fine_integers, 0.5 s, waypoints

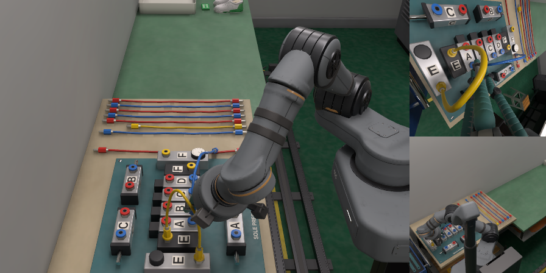R 475 41 97, 31 -53 -79, 40 -68 61, 19. Base. Camera 460 806 853, 0 -81 -59, -100 0 1
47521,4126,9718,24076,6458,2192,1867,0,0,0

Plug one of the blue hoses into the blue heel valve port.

47438,4060,7647,24056,6523,2067,31,0,-5,-4
